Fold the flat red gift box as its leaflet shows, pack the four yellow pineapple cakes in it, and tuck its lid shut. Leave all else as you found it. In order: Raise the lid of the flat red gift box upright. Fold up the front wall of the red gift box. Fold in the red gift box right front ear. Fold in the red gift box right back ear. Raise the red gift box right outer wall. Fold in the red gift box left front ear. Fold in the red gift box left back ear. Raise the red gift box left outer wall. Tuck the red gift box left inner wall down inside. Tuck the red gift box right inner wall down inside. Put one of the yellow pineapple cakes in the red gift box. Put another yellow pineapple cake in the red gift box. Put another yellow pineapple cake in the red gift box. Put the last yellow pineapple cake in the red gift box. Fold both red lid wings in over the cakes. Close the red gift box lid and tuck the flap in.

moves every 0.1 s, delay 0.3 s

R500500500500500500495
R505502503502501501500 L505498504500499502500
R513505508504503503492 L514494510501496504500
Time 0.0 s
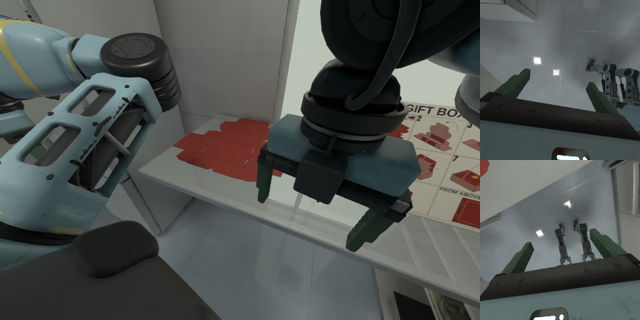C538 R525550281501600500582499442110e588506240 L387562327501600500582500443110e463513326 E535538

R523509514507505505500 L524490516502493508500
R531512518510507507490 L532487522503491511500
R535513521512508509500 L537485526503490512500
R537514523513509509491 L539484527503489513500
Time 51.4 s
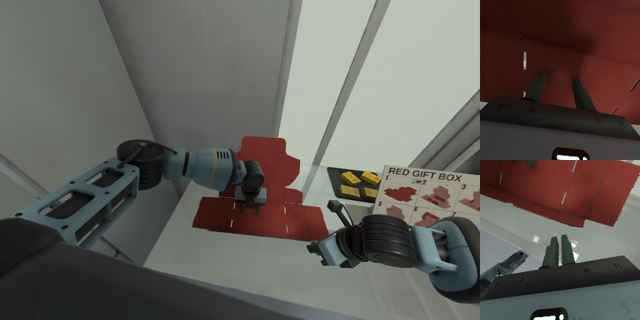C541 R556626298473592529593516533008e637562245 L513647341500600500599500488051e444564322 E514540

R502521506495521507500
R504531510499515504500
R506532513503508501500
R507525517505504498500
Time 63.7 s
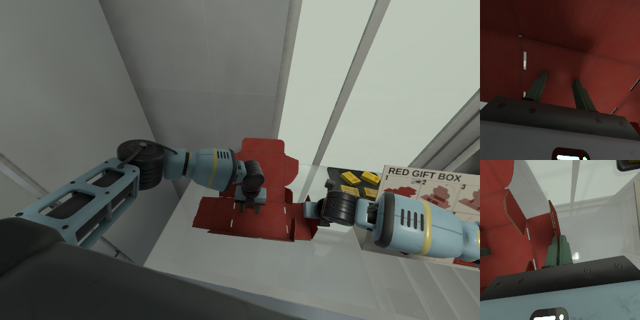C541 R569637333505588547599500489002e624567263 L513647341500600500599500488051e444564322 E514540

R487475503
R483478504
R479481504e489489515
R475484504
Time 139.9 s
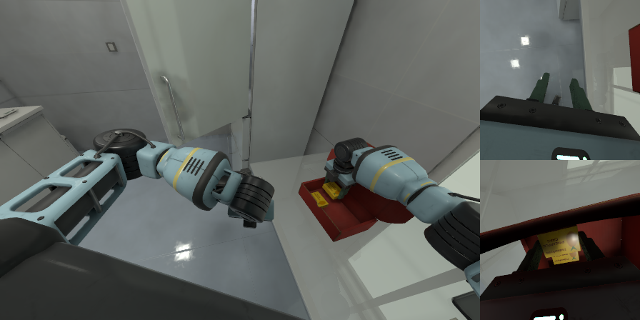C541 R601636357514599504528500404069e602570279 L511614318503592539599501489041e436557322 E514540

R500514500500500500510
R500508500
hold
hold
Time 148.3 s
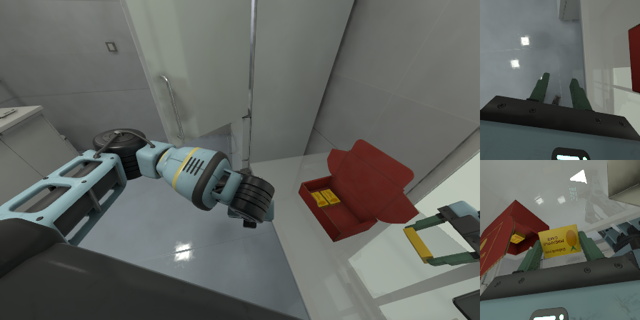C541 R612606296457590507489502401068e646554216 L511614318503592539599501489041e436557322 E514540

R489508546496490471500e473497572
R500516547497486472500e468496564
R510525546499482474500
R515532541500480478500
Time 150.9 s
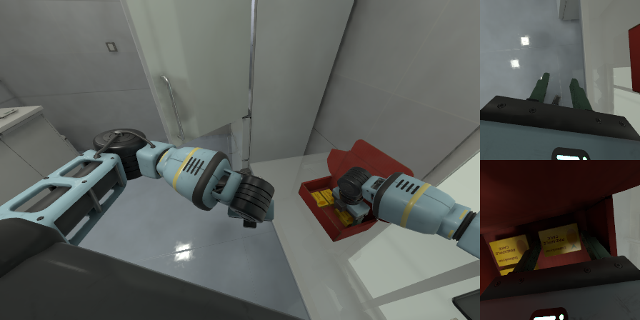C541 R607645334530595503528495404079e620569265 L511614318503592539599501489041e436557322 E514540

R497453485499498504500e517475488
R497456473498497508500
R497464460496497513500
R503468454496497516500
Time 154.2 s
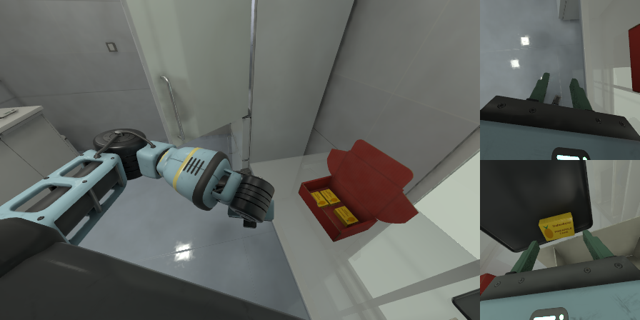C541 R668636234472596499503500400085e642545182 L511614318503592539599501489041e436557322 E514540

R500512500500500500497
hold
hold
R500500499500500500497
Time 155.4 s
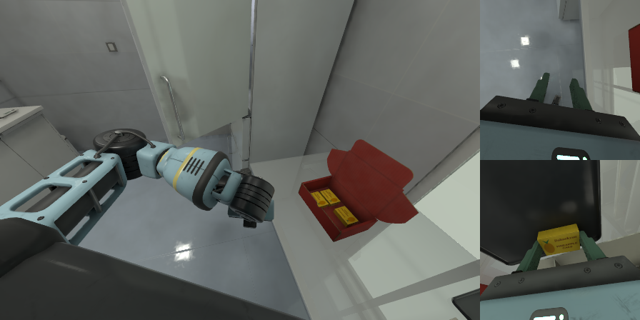C541 R668645234472596499504500400070e643548186 L511614318503592539599501489041e436557322 E514540

hold
R499485504500500501500
R496470511501500505500
R490469526502501512500
R483475540503502518500
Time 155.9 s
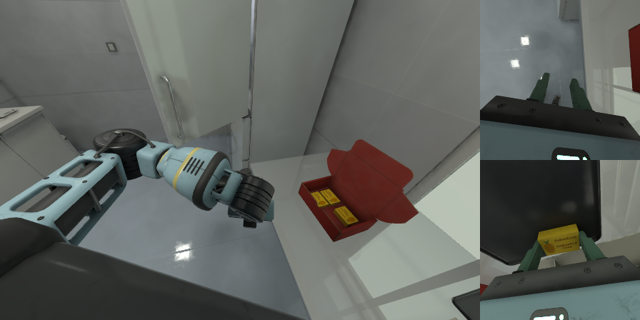C541 R668642234471596499504500400069e643547185 L511614318503592539599501489041e436557322 E514540

R477478547504500519500
R473477545504499518500
R469476541503498515500
R466476538503497512500
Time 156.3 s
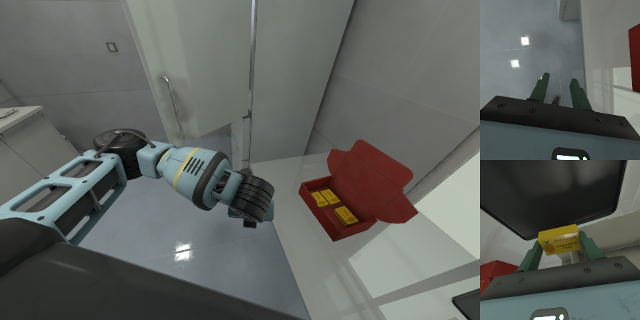C541 R661630250451587503503505400069e645550193 L511614318503592539599501489041e436557322 E514540

R463476535502495510500
R461476534502494507500
R460476531502494504500
R458476530502493502500
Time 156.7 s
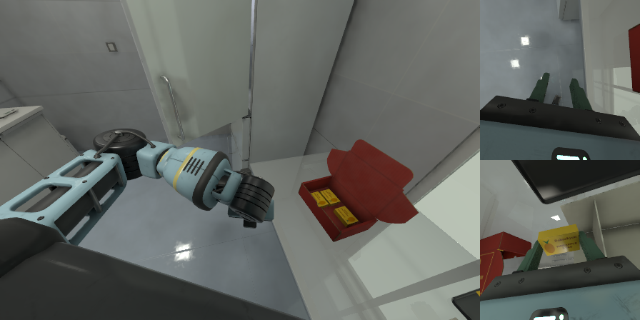C541 R646620267434575504506510401069e646553202 L511614318503592539599501489041e436557323 E514540

R458476529501493500500e501497519
R458478529501492497500
R459480530502492494500
R460483530502493492500
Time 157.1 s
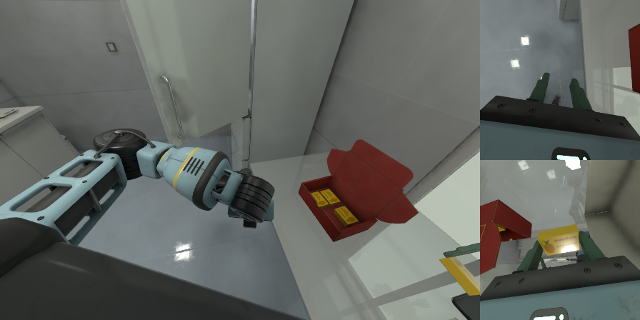C541 R628609280432573498516513402069e646552209 L511614318503592539599501489041e436557322 E514540

R460488532502493490500
R461493536502494488500
R464498540502496485500
R469503543501498483500e485494551
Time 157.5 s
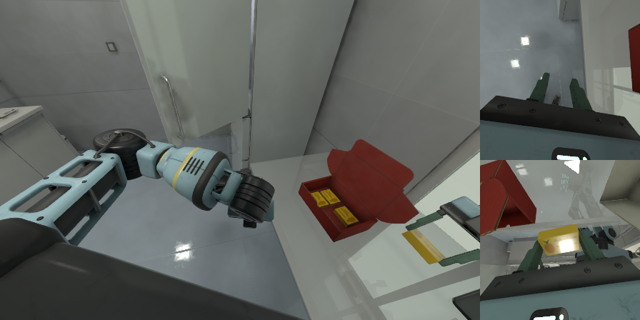C541 R610602294442581493529512405069e645551221 L511614318503592539599501489041e436557322 E514540

R475512545500500483500e480495554
R481521546500502484500e475499553
R488532541499504486500
R493538536498505488500
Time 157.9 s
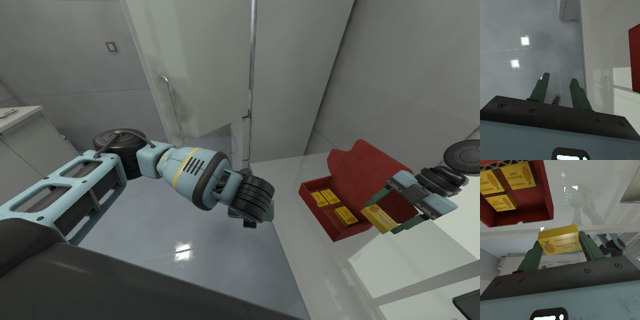C541 R596603313464593492535505406069e638550244 L511614318503592539599501489041e436557322 E514540

R497539524498504492500
R500533515499503496500
R502519506500502498500
R501507501
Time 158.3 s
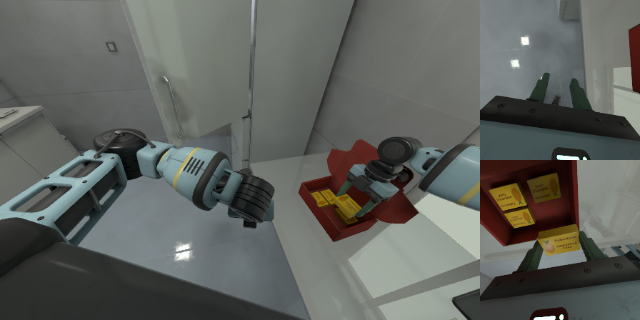C541 R592618328480598491530497405069e627554261 L511614318503592539599501489041e436557322 E514540

hold
hold
hold
R503513500
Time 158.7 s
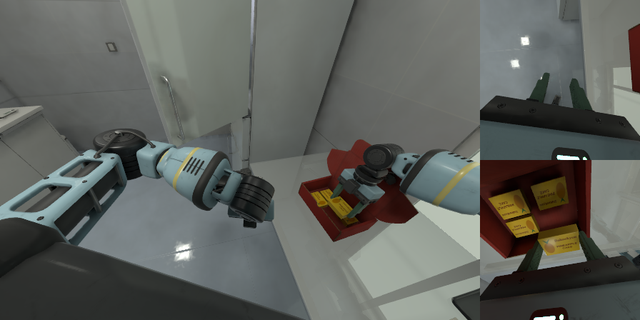C541 R592623330482598491528496404069e626556263 L511614318503592539599501489041e436557322 E514540

R504526501
R503532500e496512503
R502531501
R501526500
R500520500
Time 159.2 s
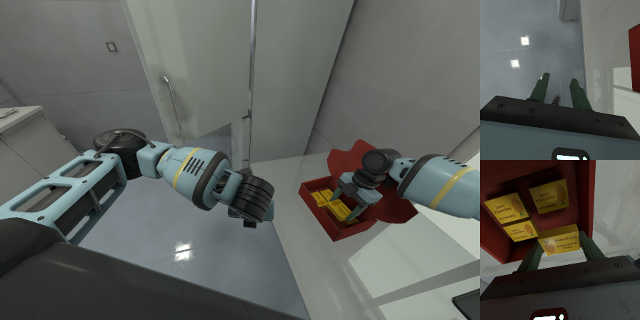C541 R593631330482598491528496404069e624560264 L511614318503592539599501489041e436557322 E514540

R500516500
R500514500500500500511
R500508500
hold
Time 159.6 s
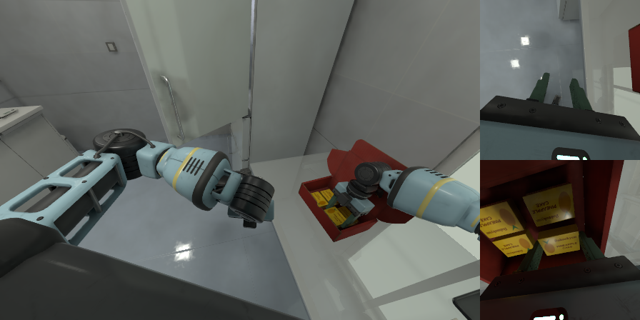C541 R594642330482598491528496404069e622565265 L511614318503592539599501489041e436557322 E514540

hold
hold
hold
R499508506500500500495 L503508495500500500495
R497517511 L506517491
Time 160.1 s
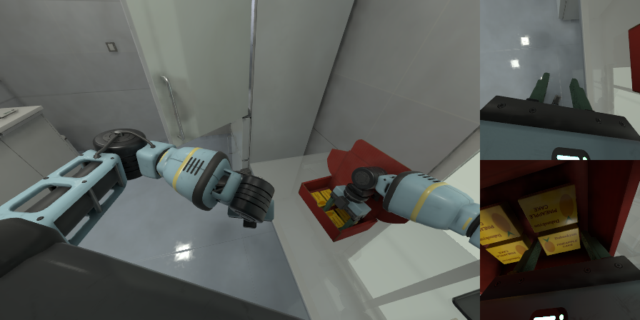C541 R594644330482598491528496404080e622566265 L511614318503592539599501489041e436557322 E514540

R495521512500500500495 L507520490500500500495
R495525511 L507520491
R495532512499500500495 L507519492500500500495
R494537512 L506517496
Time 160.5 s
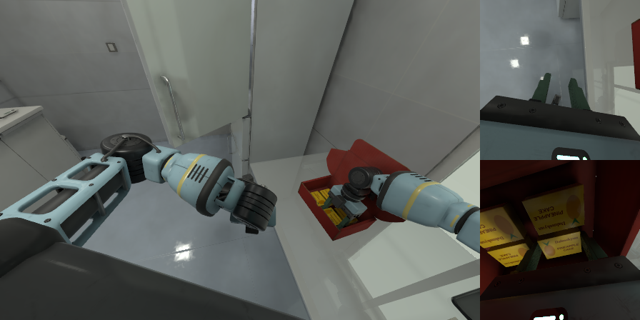C541 R593647335482598492528498404070e619568269 L513620315503592539599501489032e440561323 E514540

R501504505499500500495 L501497509499500500495 B500500500
R501503504 L498491510
R501503503499500500495
hold
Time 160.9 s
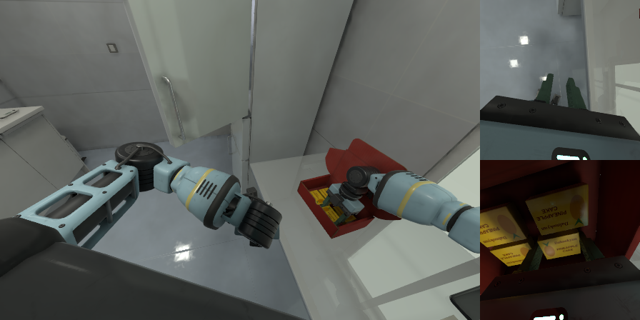C541 R593647336481598494528499404066e618569269 L514625312503592539599501489022e442565322 E514540

R500503500499500500505
hold
R500501499 L500500501500500500497
R501501499499500499505 L500501501500500500497
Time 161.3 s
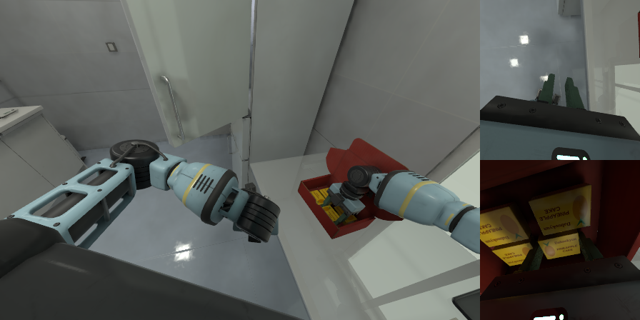C541 R593647336481598494528499404065e618569268 L514623313503592539599501489022e441564322 E514540

R501500499499500499510 L500500500500500500510
R501500498500500500508
R500500499500500500503
hold
R500492500
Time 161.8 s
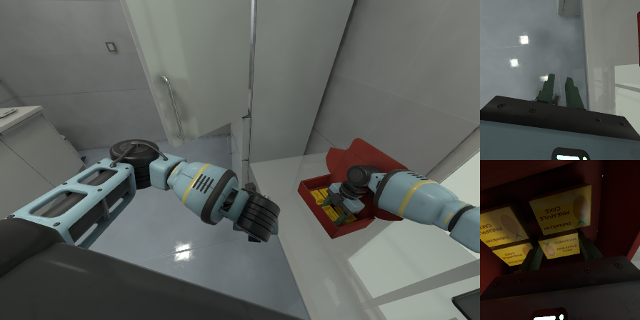C541 R593647336481598493528499404074e618568268 L514623313504592539599501489026e441564321 E514540

R500477499 L500501500500500500497
R500462499 L501496501500503500496
R498453499e509475496 L504487504500511500500
R495449498501496500497e509473496 L506480506499516500508
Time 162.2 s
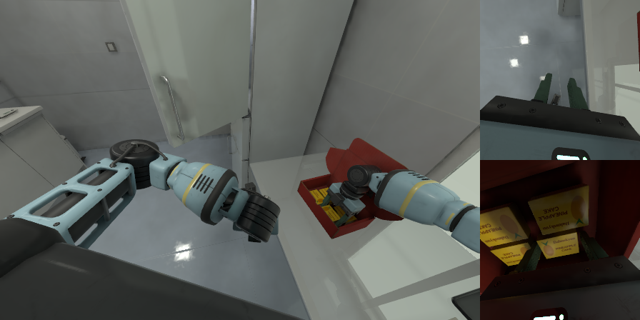C541 R593644336482598493528499404075e619566267 L514623313504592539599501489031e441564321 E514540

R490450495502489499500e508475496 L506478506498517500500
R488460492504481497497e506480496 L505483505499513500500
R488470492506474497500e505485496 L502492503500506500500
R489478491506471497497e504488496 L501498501
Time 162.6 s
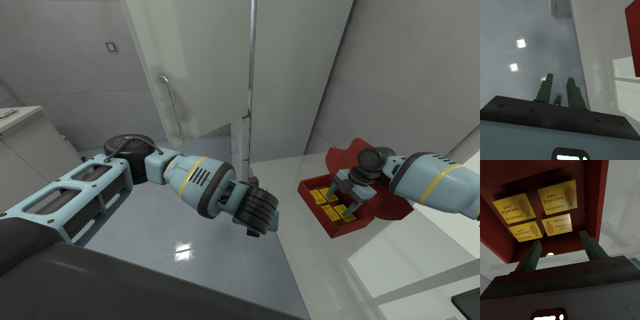C541 R591623335482598494532500405072e624555266 L516617315510592537596501473036e438558323 E514540

R489485491506471496500
R489485492507471496497
R489489492507471496500
R490489492507470496497
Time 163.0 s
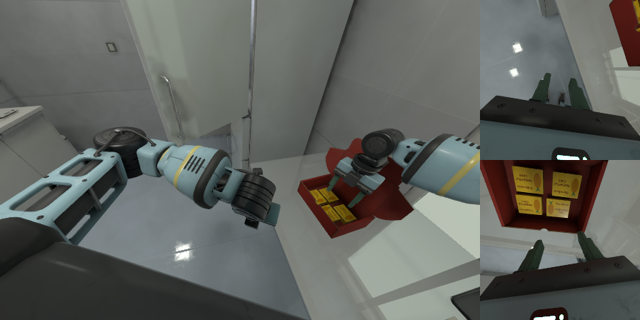C541 R586611331489599497566505425067e626550264 L517614316513593535593500464036e437556323 E514540

R490490492507470496500
R489491492507471496497e504493495
R489492492507471496500e504492495
R489492492506471496497
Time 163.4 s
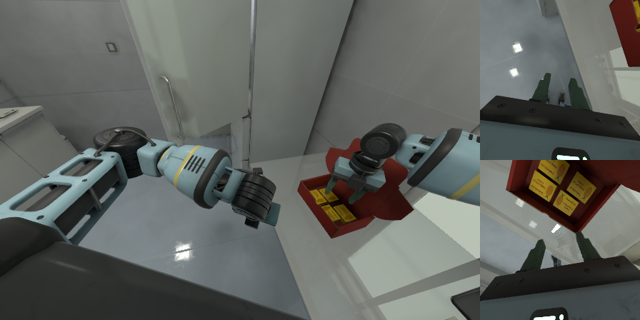C541 R581605328495600505593506463061e628548262 L517614316513593535593500464036e437556323 E514540

R488492491506470497500
R491493493506476497497
R496497496
R499500499500498500497
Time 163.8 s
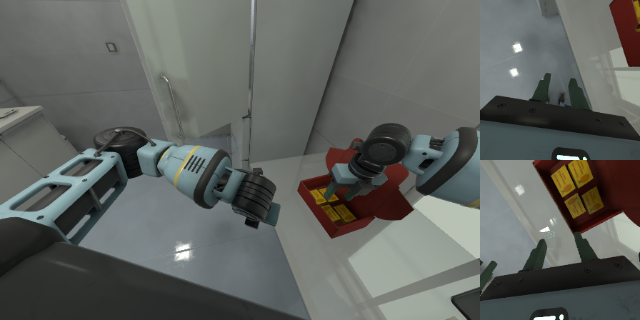C541 R576601324497599514600502508055e630545259 L517614316513593535593500464036e437556323 E514540

hold
R500501500500500500497
R500500500
R500500500500500500497
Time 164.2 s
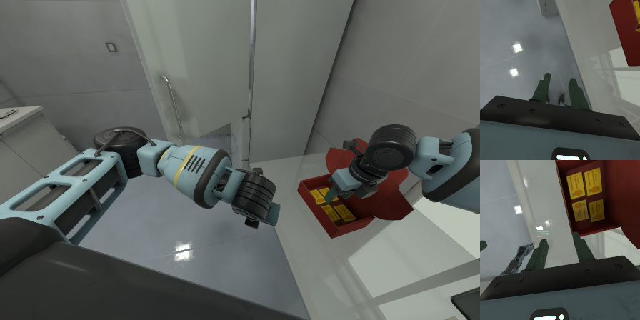C541 R575600323497598517597499524049e630545258 L517614316513593535593500464036e437556323 E514540

hold
R500500500500500500497
B500501499
B502503495
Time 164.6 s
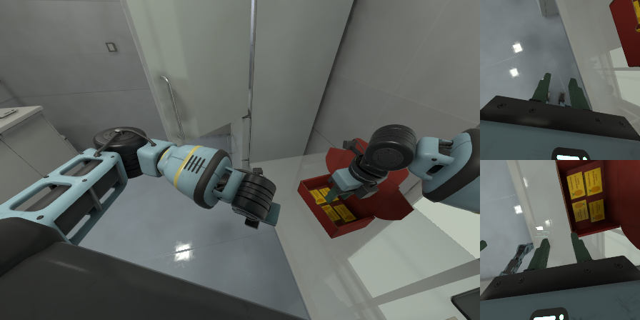C541 R575600323497598517597499524043e630545258 L517614316513593535593500464036e437556323 E514540

B504506489
B506510482
B509514475
B511517470
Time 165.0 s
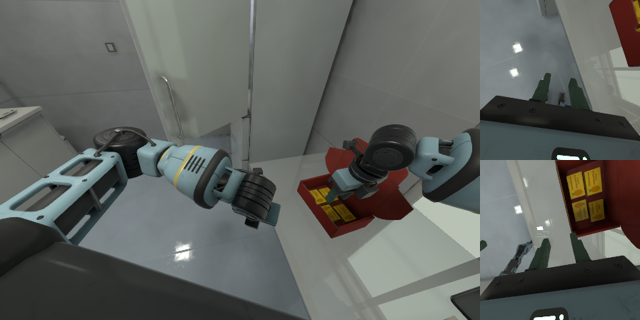C541 R575600323497598518597499524040e630545258 L517614316513593536593500464036e437556324 E514540

B513520464
B515523459
B517526454
B518528449
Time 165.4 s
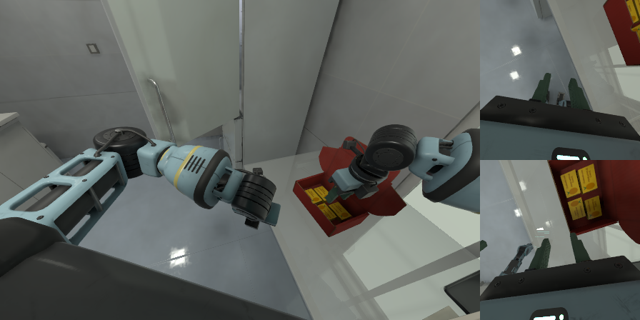C541 R575600323497598518597499524040e630545257 L517614316513593535593500464036e437556325 E514540

B520530445
B522532442
B523533440
B523535437
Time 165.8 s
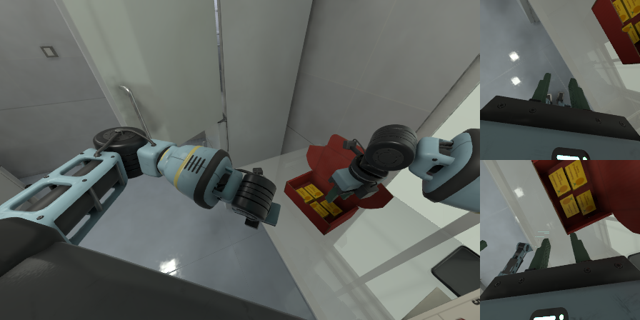C541 R575600323497598518597499524040e630545257 L517614316513593535593500464036e438556326 E514540

B524536434
B525536433
B525537433
B525537433
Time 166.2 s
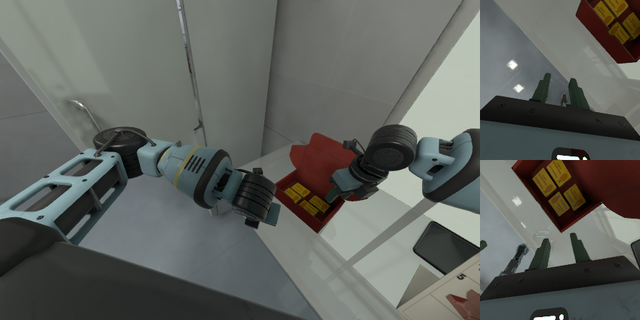C541 R575600323497598518597499524040e629545256 L517614316513593535593500464036e438556326 E514540

B525536434
B525536435
B523535437
B522533438
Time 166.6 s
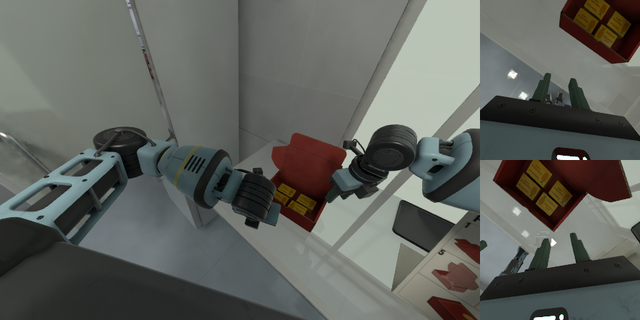C541 R575600323497598518597499524040e630545257 L517614316513593535593500464036e438556326 E514540

B521531442
L501500499 B520530446
B519528450
B517525455
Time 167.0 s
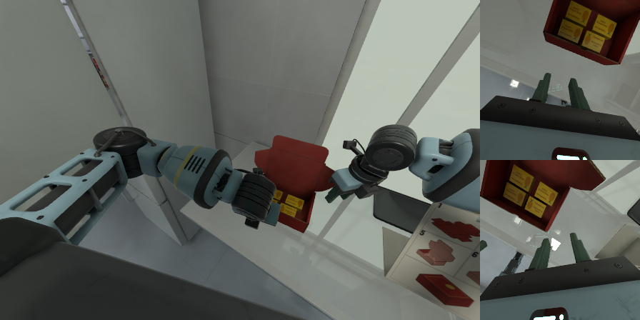C541 R575600323497598517597499524040e630545257 L517614316513593535593500464036e438556325 E514540

B515523460
B512520465
B510517470
B508513475
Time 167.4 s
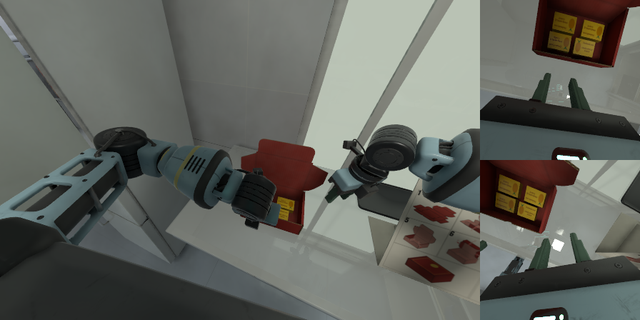C541 R575600323497598517597499524040e630545257 L517614316513593535593500464036e438556324 E514540

B506510482
B504506489
B502503495
hold
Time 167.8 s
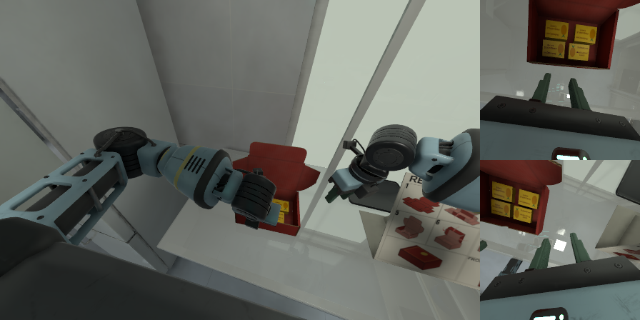C541 R575600323497598517597499524040e630545258 L517614316513593535593500464036e437556323 E514540

hold
R500500500
hold
hold
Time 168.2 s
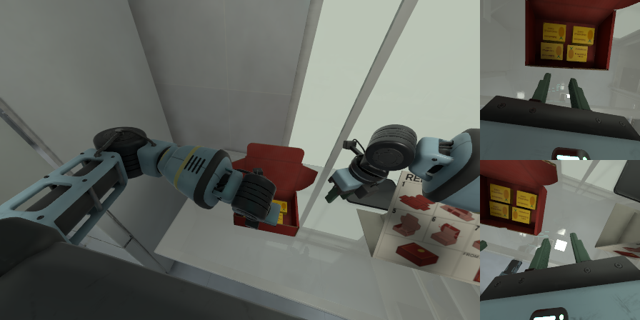C541 R575600323497598517597499524040e630545258 L517614316513593535593500464036e437556323 E514540

hold
R500493512500488501500 L492491511500506500500
R500485525499477502500 L484482523499512500500
R499482531499472503500 L478476532499516499500
R499485530499470503500 L475474536499519498500
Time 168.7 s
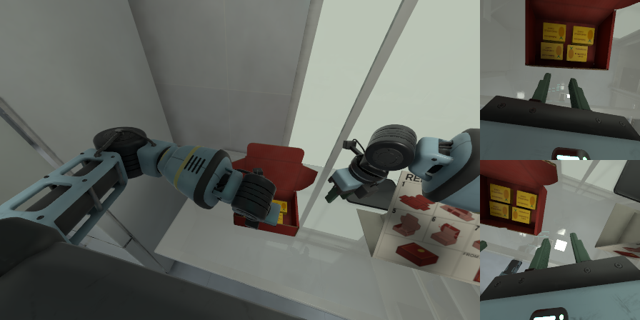C541 R574600323496598517597499526040e629545259 L516613316514593535593500463036e434555323 E514540

R500486530500469503500 L475472539500521498500
R500488529501470503497 L475472539500521497500
R499492528501470504500 L476474540500522496500
R498496527502470504500e476499521 L476475542501524495500
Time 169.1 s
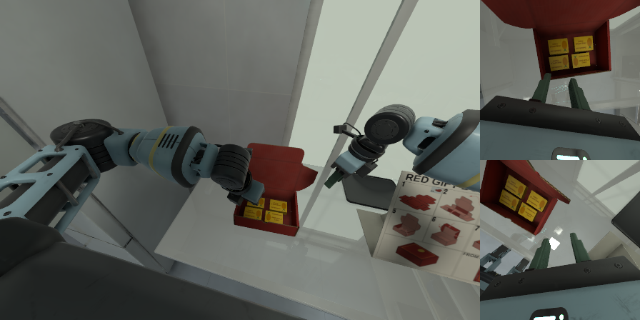C541 R575593336485598512577504564040e623544267 L507602331524593529580498441036e414548319 E514540

R496503523503471503500e478501518 L478479543503525494500
R495508518504475502500 L482484543504526493500
R497509510503485501500 L491498536505524493500
R500502504502494500500 L499506529507520493500
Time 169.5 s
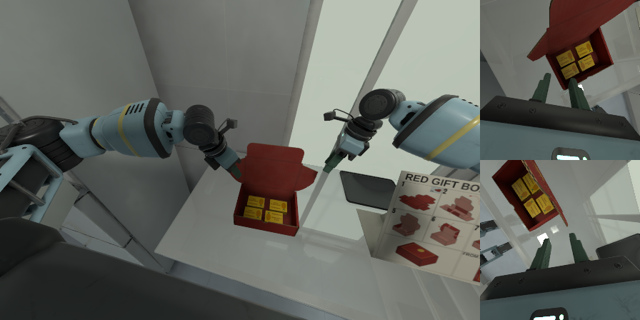C541 R574590349476597505540506591037e613544276 L496591349539590519555494417036e401546313 E514540

L502508517505512496500
hold
L501500500
R500500500
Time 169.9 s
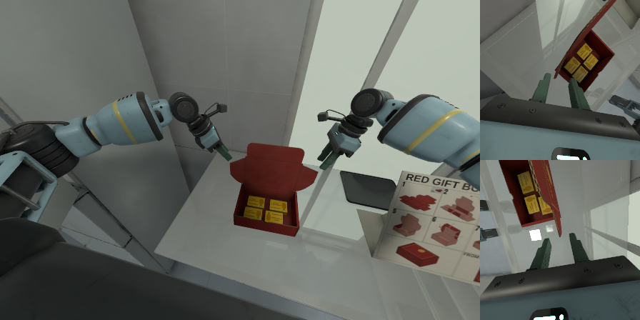C541 R573592352474596503522503598037e610546278 L493590363553584511525496403036e401551313 E514540

hold
hold
hold
hold
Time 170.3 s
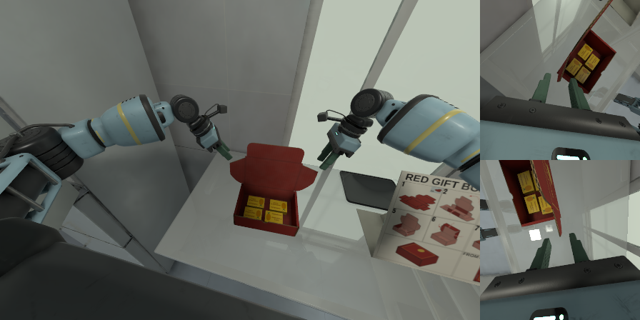C541 R573592352474597503522503598037e610546278 L493590364553584511524497403036e401551313 E514540

hold
L500499500
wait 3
R495509500500501500500 L506508498
R490517500500501500494 L512517498500500500495e507504503
R487521501500501500500 L514521499e509505504
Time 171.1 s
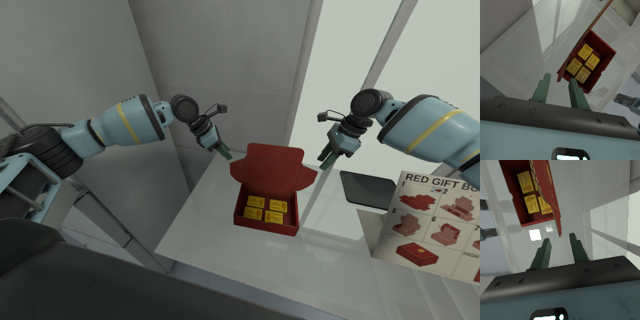C541 R573592352474597503522503598037e610546278 L493590364553584511524497403036e401551313 E514540

R487519503500501500495 L513519500501500500495
R488519502 L512519500500500500495
R490516502500500500495 L510517501500500500495
R494509501 L506509502500500499495
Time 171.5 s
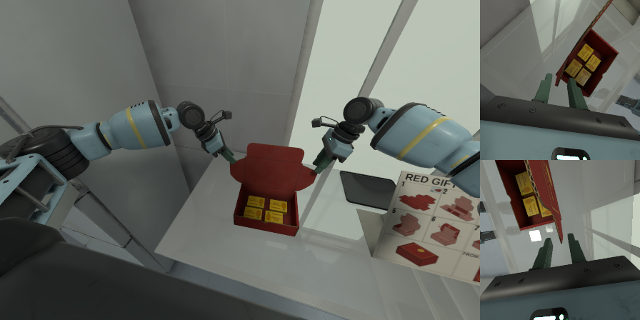C541 R568599353474596503523503597026e608550279 L498597364553584511524497403028e405554315 E514540

L502503500500500500497
R500500500
R500500500500500500495 L500500499500500500495
hold
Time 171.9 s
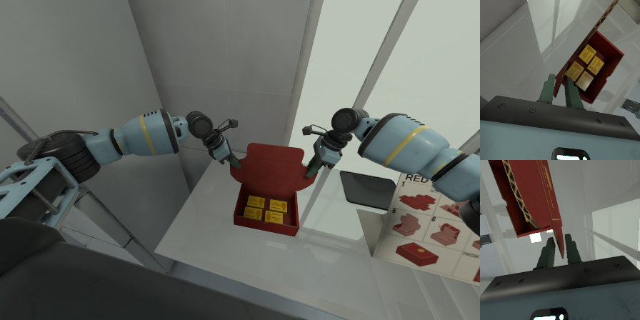C541 R565604353474597503523503597021e607552280 L502603364554584511524497403020e407556316 E514540

R500500500500500500495 L500500501500500500495
hold
R501500500500500500497 L500500500500500500497
hold
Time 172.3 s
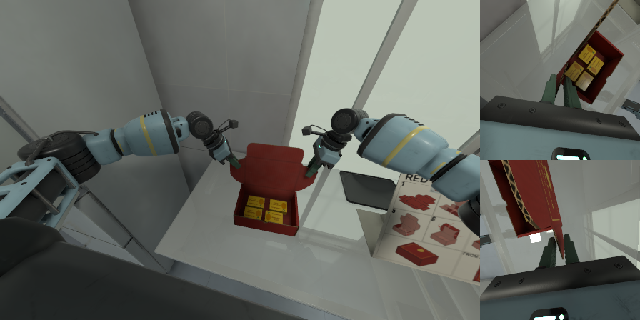C541 R565605353474597503523503597011e607552280 L502603364553584511524497403010e407556316 E514540

R500500500500500500497 L500500500500500500497
hold
hold
hold
